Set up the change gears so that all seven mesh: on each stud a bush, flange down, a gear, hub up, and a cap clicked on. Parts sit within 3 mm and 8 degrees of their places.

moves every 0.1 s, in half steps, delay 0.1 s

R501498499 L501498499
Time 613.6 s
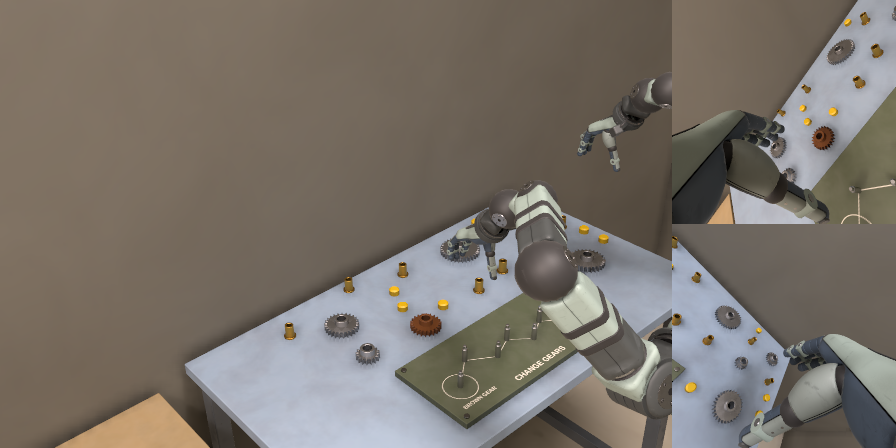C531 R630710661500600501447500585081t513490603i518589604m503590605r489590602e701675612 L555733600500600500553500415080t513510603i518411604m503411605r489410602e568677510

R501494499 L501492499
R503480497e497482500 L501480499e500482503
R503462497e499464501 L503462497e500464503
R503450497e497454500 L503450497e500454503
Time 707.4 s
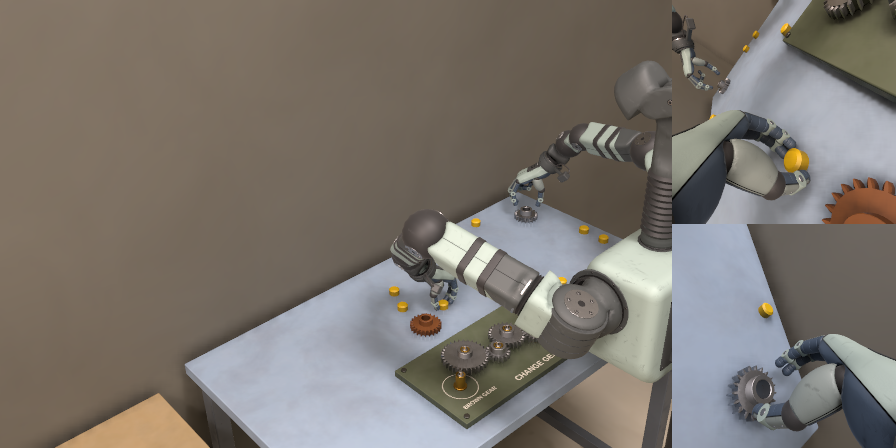C531 R610783744500600500405500532045t513510604i520568606m505568606r492534555e664716676 L543794649500600500425500434023t513479605i520442605m506444605r492466555e529701578

L500500497500504500500t500498500i500504500m500503500
Lt500501500i500504500m500499500
L500498497500502500500t500491498i500502499m499504498
L501498496500502500500t501482495i499505498m499508497r500500498
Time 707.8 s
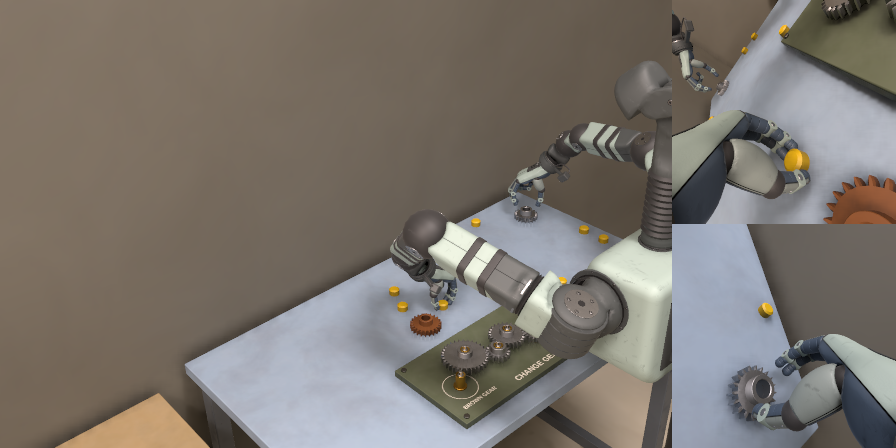C531 R610783744500600500405500532045t513510604i520568606m505568606r492534555e664716676 L543794649500600500424500435021t513479605i520445605m506445606r492466555e530701579

L500490497i499505498
L501482496500502500500i499507498r500500498
L505472486501504501500i499508498m500508497r500500498
L510466474500508500500t501485495r500500498
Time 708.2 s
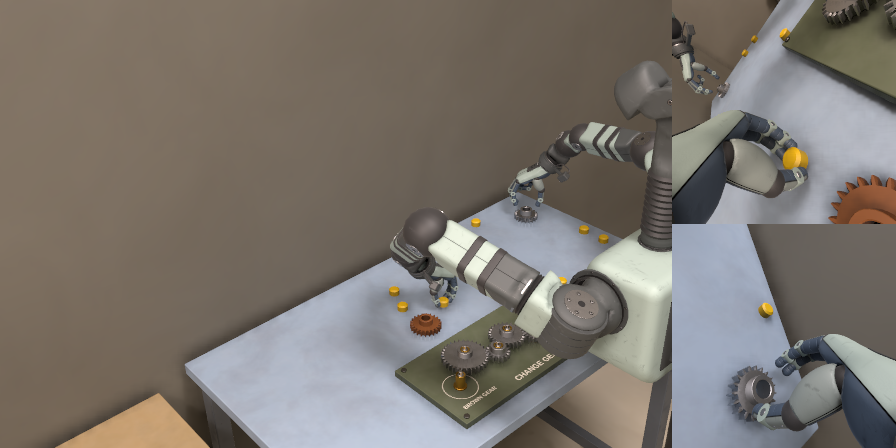C531 R610783744500600500405500532045t513510604i520568606m505568606r492534555e664716676 L544791648500600500423500437017t513476604i520445605m505447605r492466553e530700578

L516464458500510500500t502484495m500508497r500500498e493470472
L525466442500512500500i498508498r500500498
L533468425500516500500t502484495i498509498m500509497r500500498
L536470414500518500500t502481494i498510497m500510496r500500498
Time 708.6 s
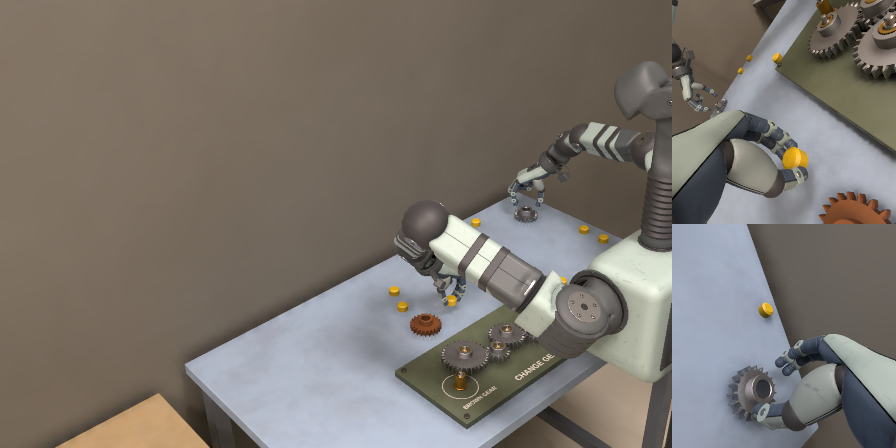C531 R610783744500600500405500532045t513510604i520568606m505568606r492534555e664716676 L548784639500600500418500443017t513475604i520445605m505447605r492466550e529692572

L540474407500520500500t502479492i499511496m500511495r500500498
L543476404500520500500r500499498
L542478406499520499500
L540480407499518499500i498510497
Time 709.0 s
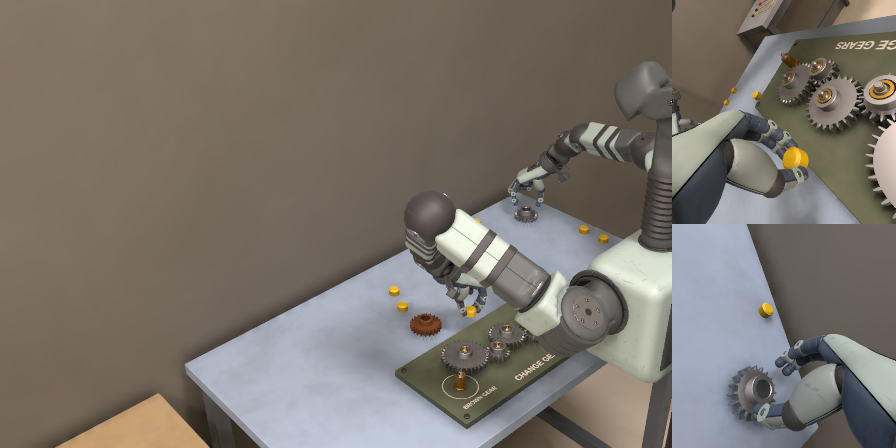C531 R610783744500600500405500532045t513510604i520568606m505568606r492534555e664716676 L557779620500600501411500455016t513475604i520446605m506447605r492465548e529682562

L535484416500516500500
L531490426500516500500r499499499
L528496439499514499500
L521500452499510499500e498496482
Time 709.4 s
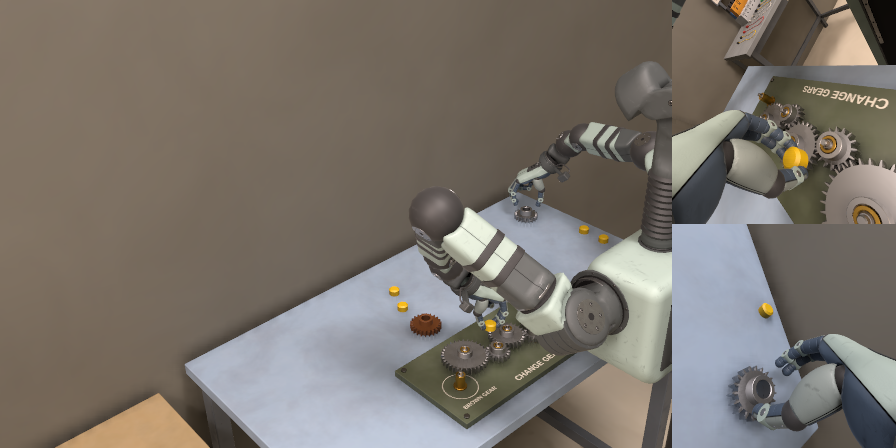C531 R610783744500600500405500532045t513510604i520568606m505568606r492534555e664716676 L564776604500600501406500466016t513475604i520445605m506447605r491464547e531675553

L514506467500506500500
L509510478500504500500
hold
hold
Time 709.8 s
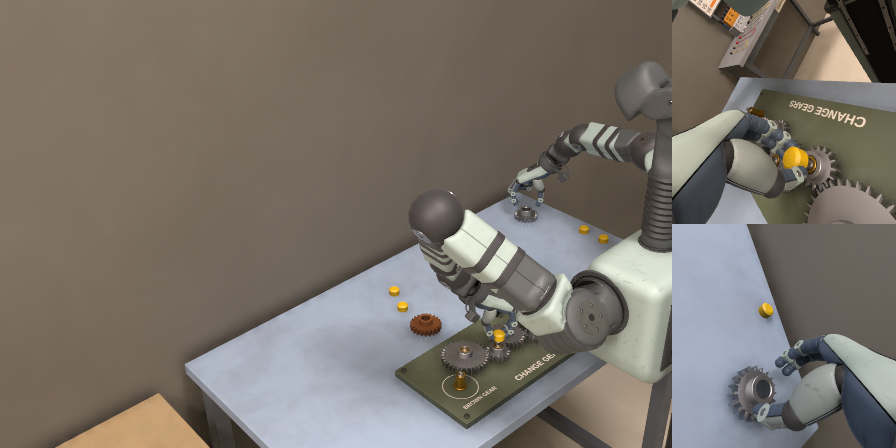C531 R610783744500600500405500532045t513510604i520568606m505568606r492534555e664716676 L567778598500600500405500470016t513475604i520445605m506447605r491464547e531674550

hold
L500504500500500497500
L499510501500500494500
L497514500500500494500
L499512499
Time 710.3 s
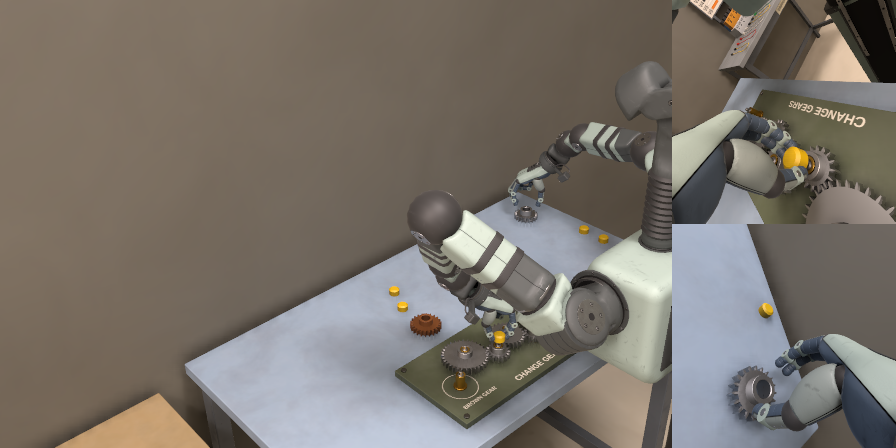C531 R610783744500600500405500532045t513510604i520568606m505568606r492534555e664716676 L567779599502600500405502470016t513475604i520445605m506447605r491464547e530676551

L500508497
hold
hold
hold
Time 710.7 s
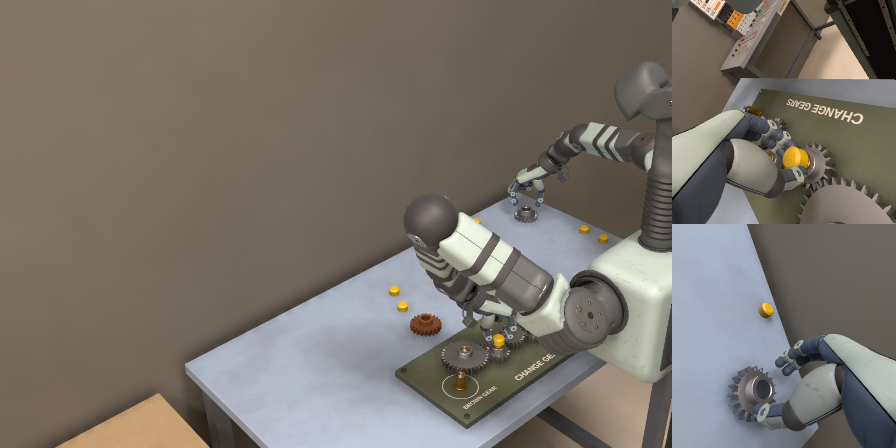C531 R610783744500600500405500532045t513510604i520568606m505568606r492534555e664716676 L567781599503600500405503470016t513475604i520445605m506447605r491464547e529677552

L501506499t502472488i498515495m499514493
L501514499t502471487m498515493
L500514497t502470486i498516494
L500514497t503470486m499515493
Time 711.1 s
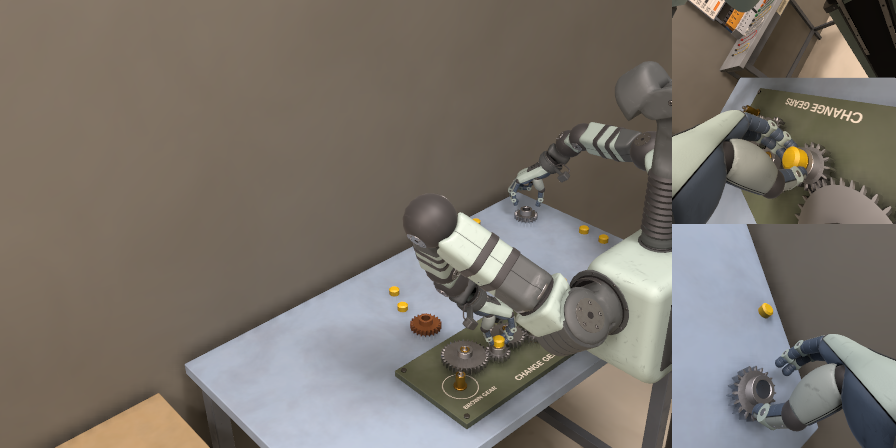C531 R610783744500600500405500532045t513510604i520568606m505568606r492534555e664716676 L567782599504600500405503470015t513475604i520446605m505448605r491464547e528678553

hold
L499512499
L500508497
L498502496
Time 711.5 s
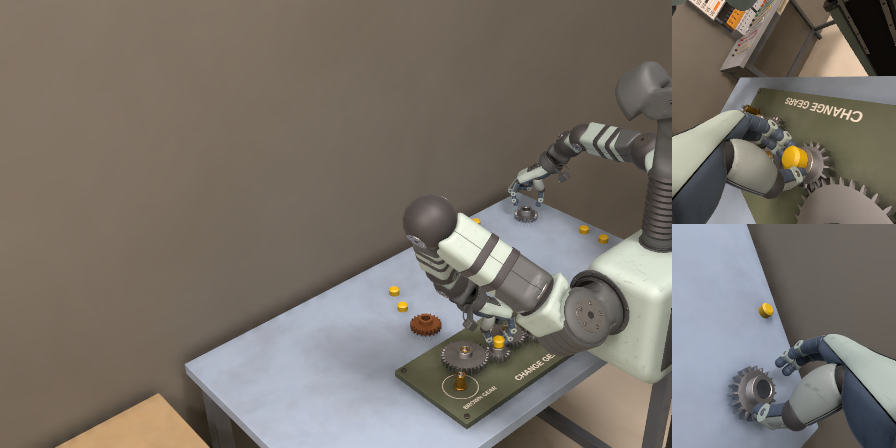C531 R611783744500600500405500532045t513510604i520568606m505568606r492534555e664716676 L567782599504600500405504470014t512475604i520447604m506449604r491464547e528679553

hold
hold
L498500496
L500496497
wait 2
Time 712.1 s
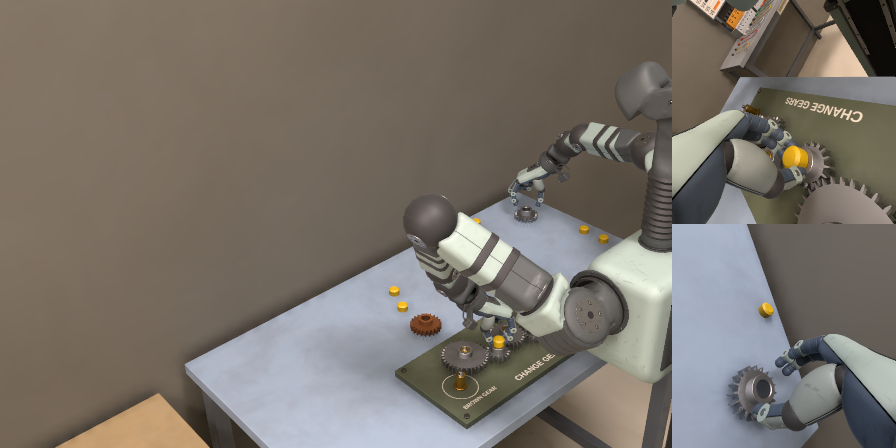C531 R610783744500600500405500532045t513510604i520568606m505568606r492534555e664716676 L567782599503600500405503470014t512474604i520446605m506448605r491464547e528678553

R501512496t500502500i500498500m500497500 L500498497t503477491i498512496m499511495
R503524497t500505500i500495500m500494500 L500500497t501492498i499504499m499504499
R500528497 L500498497t500501500i500499500m500499500
R500520497t500505500i500495500m500494500 L500496497
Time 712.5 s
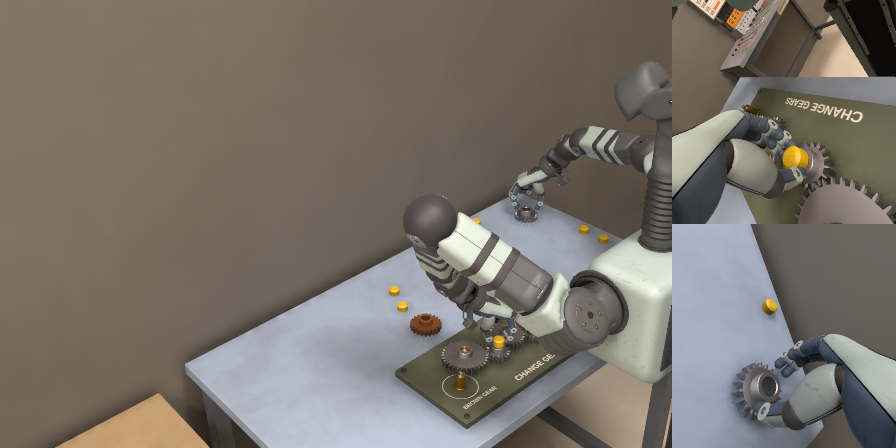C531 R611786744500600500405500532039t513513604i520565606m505564606r492534555e664718676 L567782599504600500405503470016t512476604i520446605m506448605r491464547e528678553

R501512496t500504500i500494500m500494500 L500490497i500499500
R501504496t500504500i500494500m500494500 L499482499t500500499m500499500
R500500494t500504500i500494500m500494500 L490474505t500502500i500498500m500498500
R501500496500498500500t500504500i500494500m500499499 L477472517t500507500i500494500m500492499r500501502
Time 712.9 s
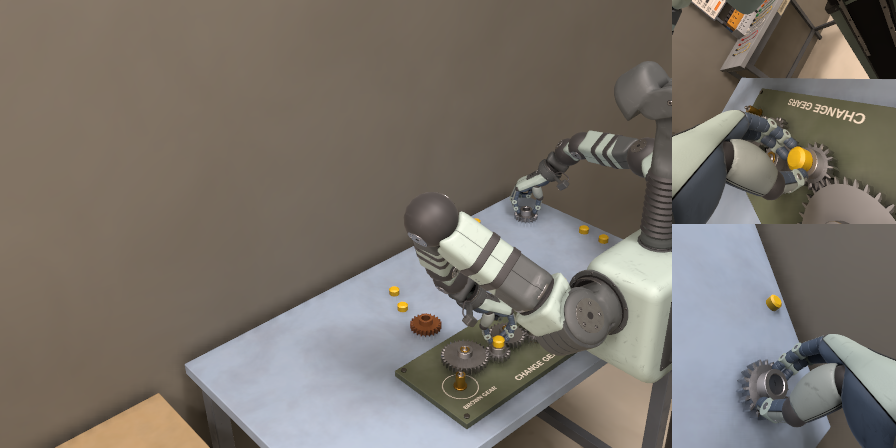C531 R610789744500600500405500532029t513517604i520559606m505558606r492534555e663720676 L567780599503600500405503470020t512477604i521443605m506446605r491464547e529677552

Ri500497499m500497498 L461482535501500501500t500510501i499489500m500489500r500501504
R501500496500498500500t501512497i499495498m500493497r500500498 L446494551t500511500i499488500m500488500r501501504
R501500496500498500500t502520495i499491497m499489497 L435504560i499493500r501501505
R501496496500496500500t502522493i499490497m499489496r500500497 L427508566500500503500i500498500m499496500r500501505
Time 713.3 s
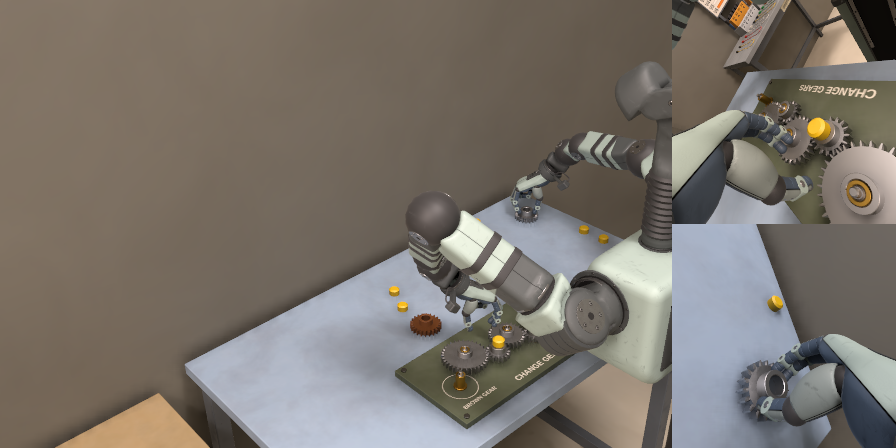C531 R610789744500600500405500531026t513518604i520557605m505557605r492534554e662720676 L557777608503600500405503470041t512487604i520432605m506434605r491465551e529677552

R501488496t502522494i499489497m499488496 L427512566i500501500r500501504
R500480494500498500500r500500498 L430514563500500503500
R499470483500492500500i498489497r500500498 L437514556
R501464469500484500500t501522493r500500498 L445514550
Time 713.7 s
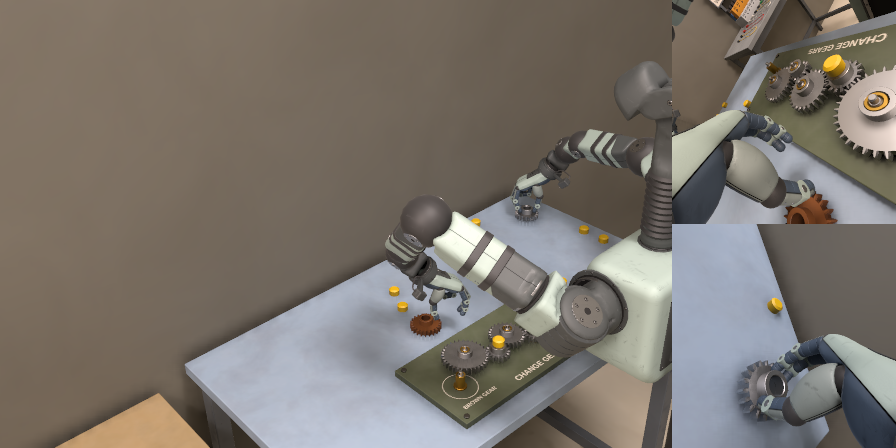C531 R610787744500600500404500528025t513519604i520556605m504556605r492534552e662719676 L542779622501600500405501470045t512490604i520432605m505432605r492466555e528684562

R501464448500478500500 L457514539501500501500
R502468432500472500500r500500498 L466516529
R501474415500466500500 L478516518
R500480406500462500500e545474492 L486514509
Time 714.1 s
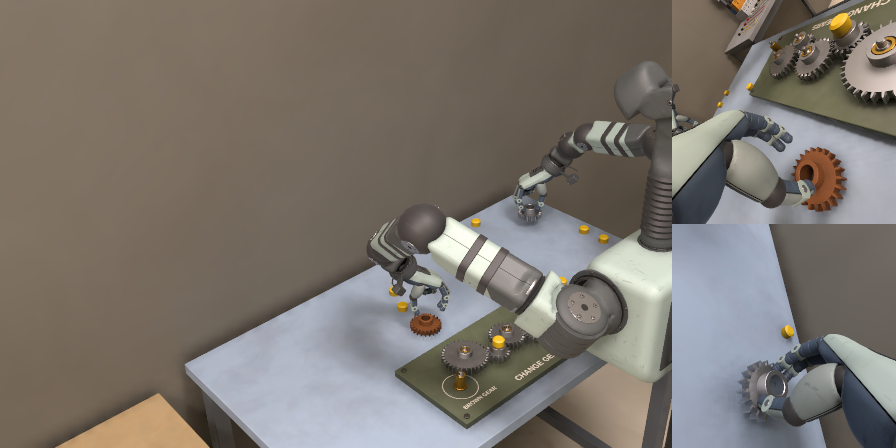C531 R611781733500600500401500511025t513519604i520556605m504556606r492534549e670711676 L533783630501600500405501470045t512490604i520432605m505432605r492466555e527692568

R500484401500462500500r500501498
R500486401500460500500
R501488399500460500500 L500498497
R500488398499460501500
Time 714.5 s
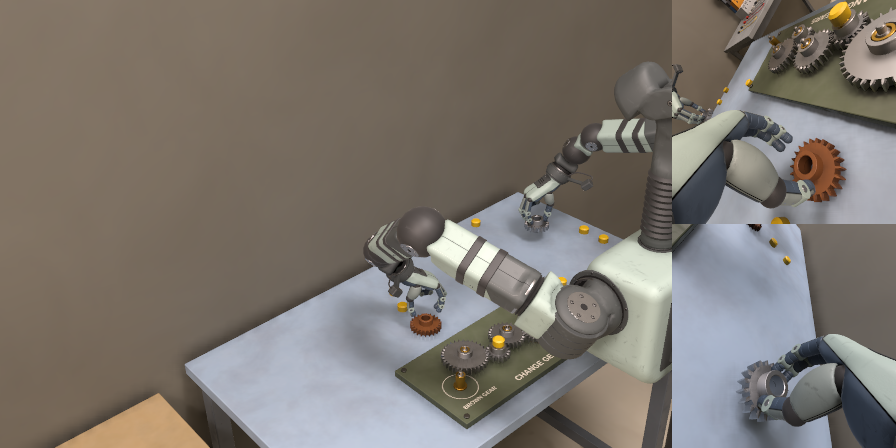C531 R611779713500600501402500482025t513519604i520556605m504556606r492535547e681705673 L532784631501600500405501470045t512490604i520432605m505432605r492466555e527695570

R500488398497460500500r500501500
R500488401499460499500
R500488401500460500500
R499488400500460500500e507490495
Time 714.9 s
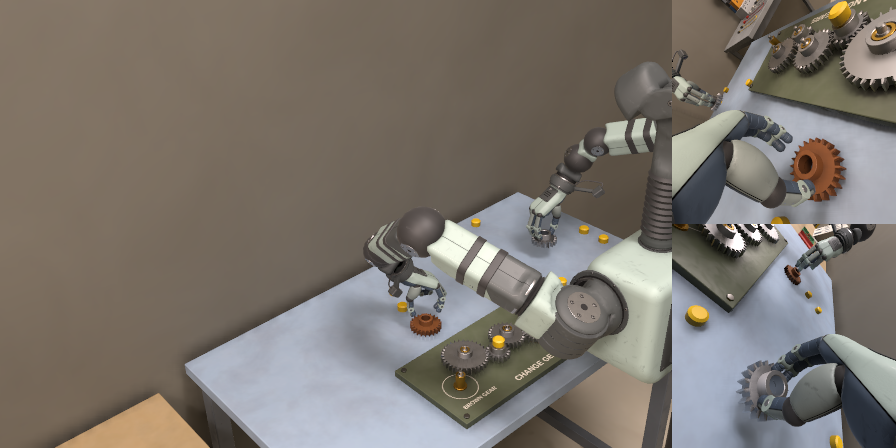C531 R612777692500600500411500455025t513519604i520556605m504556606r492536547e686701671 L532784631501600500405501470045t512490604i520432605m505432605r492466555e527695570

R501490399500460500500
R500488401499460501500
R500488401497460500500
R499488400499460499500
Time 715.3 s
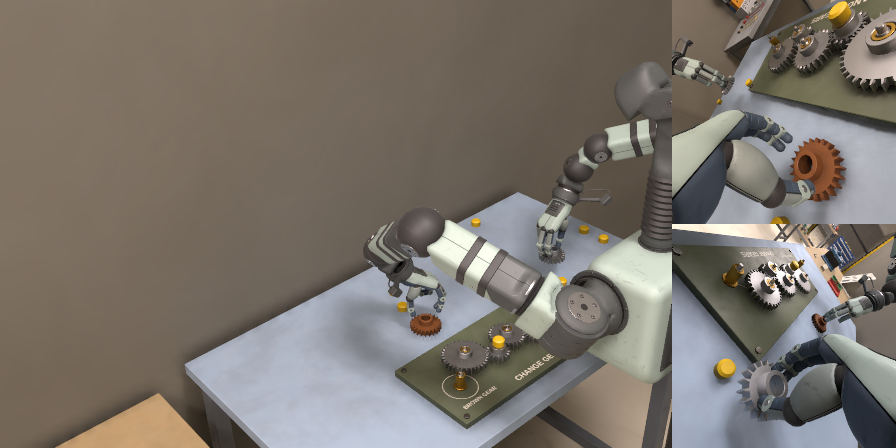C531 R612776672499600500427500431025t513519604i520556605m504556606r492536547e688698670 L532784631501600500405501470045t512490604i520432605m505432605r492466555e527695570

R500490398500460500500
R500488398500460500500
R502488402500462500500t500522494
R500490404500462500500
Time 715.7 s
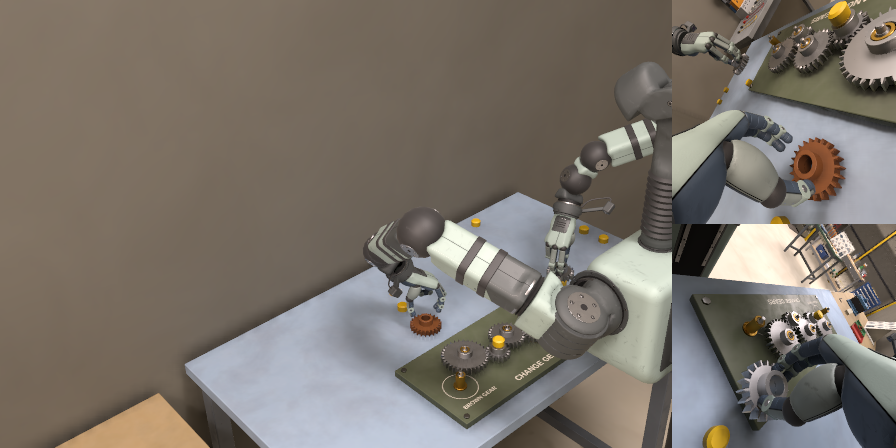C531 R612774651500600500450500413025t513519604i520556605m504556606r492536547e684694669 L532784631501600500405501470045t512490604i520432605m505432605r492466555e527695570

R502492411499464501500
R501494421497468500500e461494505
R501496433499474499500
R501500448500480500500
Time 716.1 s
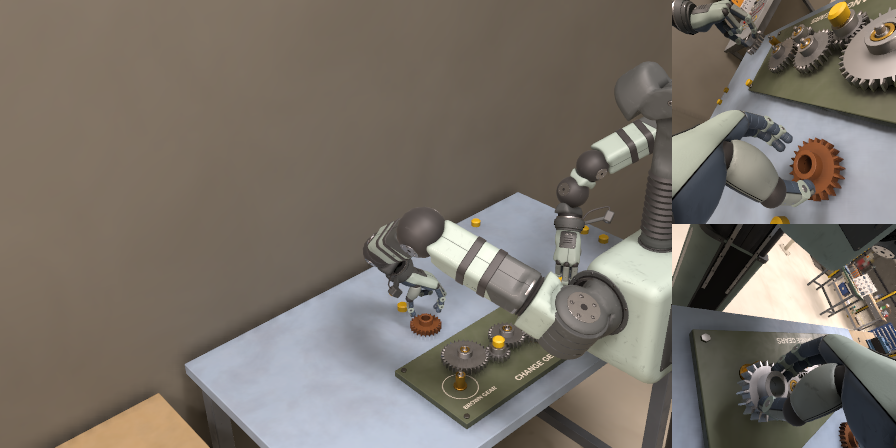C531 R613773634500600500473500404025t512519605i519556605m504556606r492536547e677691669 L532784630501600500405501470045t512490604i520432605m505432605r492466555e527695570

R502502462500486500500
R501502474500490500500
R501502487
hold
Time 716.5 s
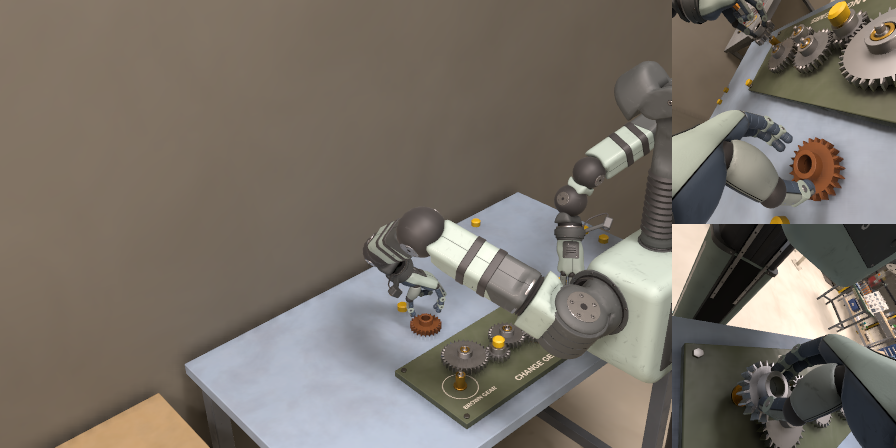C531 R613774627500600500483500402025t512519605i519556605m504556606r492536547e671690669 L532784631501600500405501470045t512490604i520432605m505432605r492466555e527695570

hold
hold
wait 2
R503498500
hold
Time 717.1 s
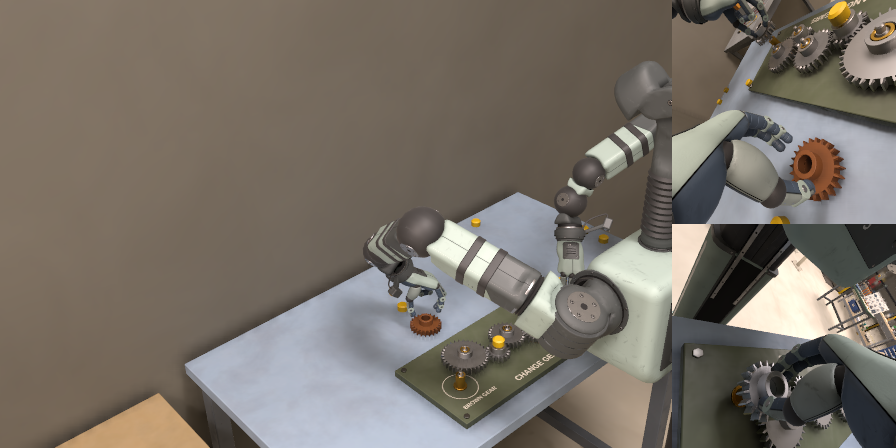C531 R613774627500600500483500402025t512519605i519556605m504556606r492536547e671690669 L532784631501600500405501470045t512490604i520432605m505432605r492466555e527694570

hold
hold
R501502496500506503500
R501506496500510506500
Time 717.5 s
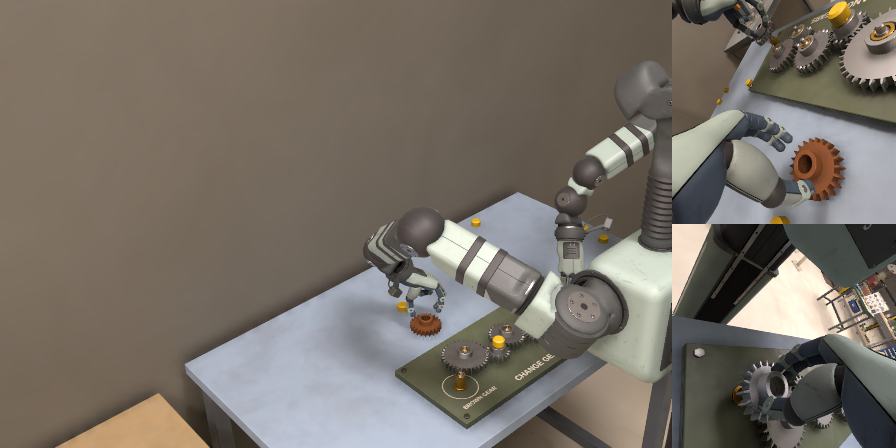C531 R613774627500600500482500402025t512519605i519556605m504556606r492536547e671690670 L532784631501600500405501470045t512490604i520432605m505432605r492466555e527694570

R503510497502508504500
R503512497
R503514497
R501514499
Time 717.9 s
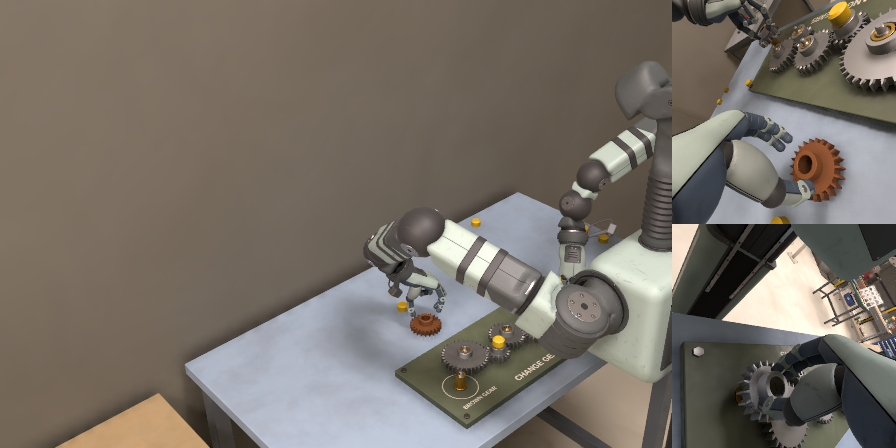C531 R613777627498600501478500402025t512519605i519556605m504556606r492536547e673692670 L532784631501600500405501470045t512490604i520432605m505432605r492466555e527694570

R500512500t502522493m501489496
R500508497
hold
hold
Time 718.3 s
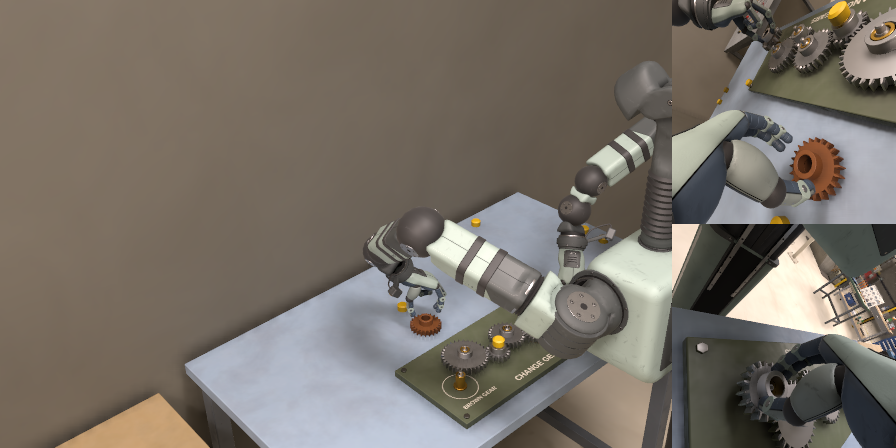C531 R613780627498600501478500402025t512519604i520556605m506557606r492536547e671693671 L532784631501600500405501470045t512490604i520432605m505432605r492466555e527695570

hold
R501500499501502501500
R501506499500506500500
R501512499t503522493
R501518499500502500500
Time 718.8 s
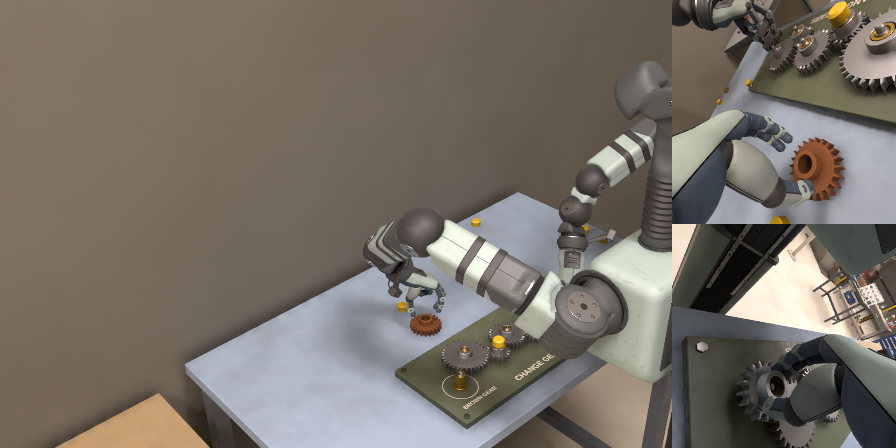C531 R613780627498600501476500403025t512519604i520556605m506557606r492536547e671694671 L532784631501600500405501470045t512490604i520432605m505432605r492466555e527694570

R501518499
R501514499
hold
hold
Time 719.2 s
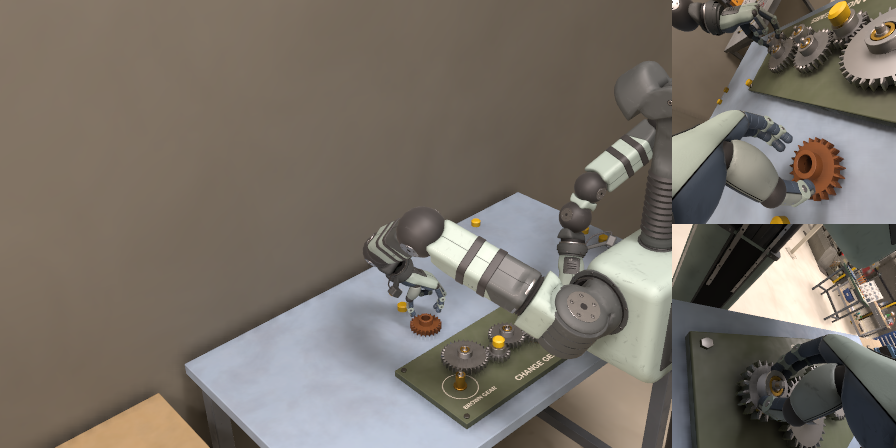C531 R613784627498600501475500403025t512519604i520556605m506557606r492536547e670696672 L532784631501600500405501470045t512490604i520432605m505432605r492466555e527694570

R501500499
hold
Rt502517496i499492498m499491497 L501502499t501498500i500502500m500502500
Rt501506499i500497499m500497499 L501514499t501494500i500505500m500505500
Rt500499500i500501500m500501500 L501526499i500505500
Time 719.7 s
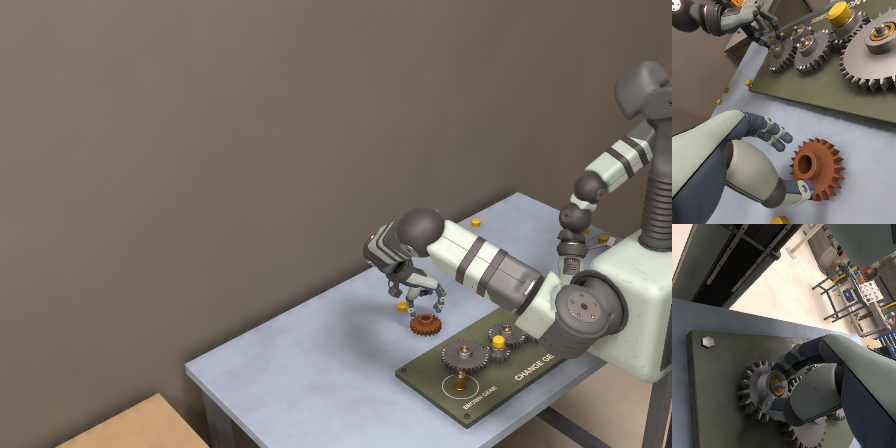C531 R613785627498600501475500403025t512519604i520556605m506557606r492536547e670696672 L532785631501600500405501470045t512490604i520432605m505432605r492466555e527695570

R501498499 L501528499i500505500m500505500
R501496499i500501500m500501500 L501520499t500496500i500505500m500505500
R501486499t500499500i500501500m500501500 L501512499i500505500m500505500
R501476499t500497500i500503500m500503500 L501506499t499497500i500505500m500505500
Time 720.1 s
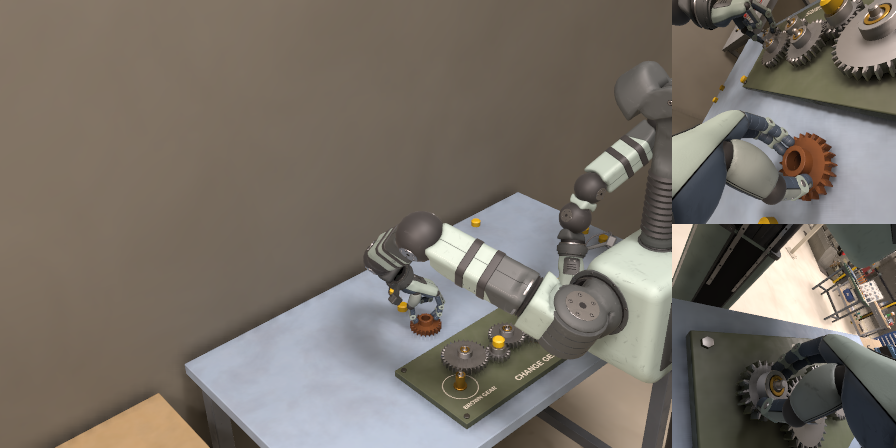C531 R613784627498600501475500403029t512517604i520558605m506558606r492536547e670696672 L532790631501600500405501470033t513484604i520438605m505438605r492466555e526698572

R505464507500502500500t500494500i499507500m500508499r500499502 Lt500497500i500505500m500505500
R510458522500506500500t500496500i500507500r500499504 L503500497499498501500t500502500i500499500m500505500
R520466550500510500500t500498500m499504499r500498505 Lt500496499i500502499m500502499
R528478576500512500500r500499505e562506491 L500500497500496500500t501486497i499506498m500505497r500499498
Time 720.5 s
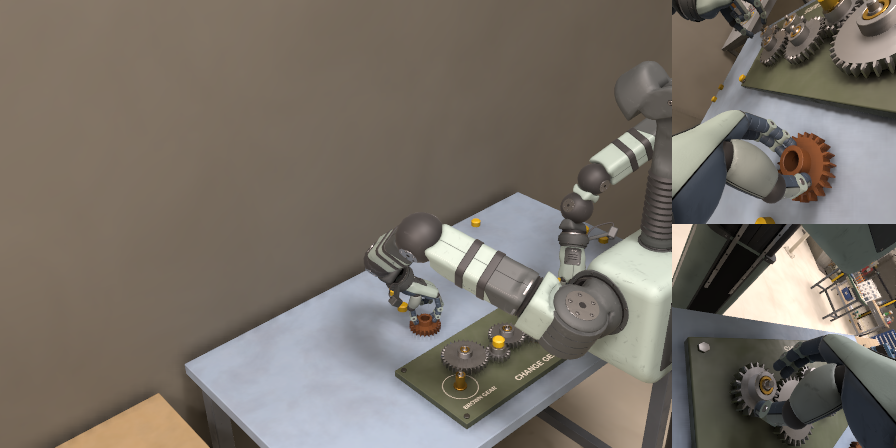C531 R614778629498600501473500404039t512513604i520564605m506565605r492535549e675693670 L532791631500600500405500470027t513483604i520442605m505443606r492466555e526698572

R534492594499514499500t500501500r500499504 Lt502476493i499511497m500508496r500500497
R536500604499516499500r500500503 L501496499t502476493m500509496
R537504606501516499500 L501490499i499511497m500510496r500500498
R537506606501518499500 L503480497i498512497r500500498
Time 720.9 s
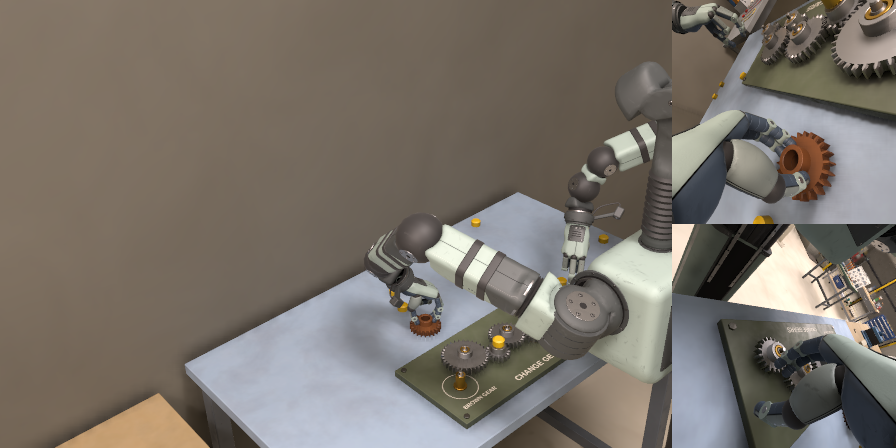C531 R620775648498600500464499407040t512513604i520566605m505566605r492534554e687694669 L532791630500600500405500468024t513480604i520443605m505443605r492466553e526698572

R538508604501518499500 L504468490501498501500r500500498
R538508604501516499500 L505458480r500500498
R538508604501516499500 L506454463500498500500e496462462
R536508604501516499500 L511456443r500499498e494458449
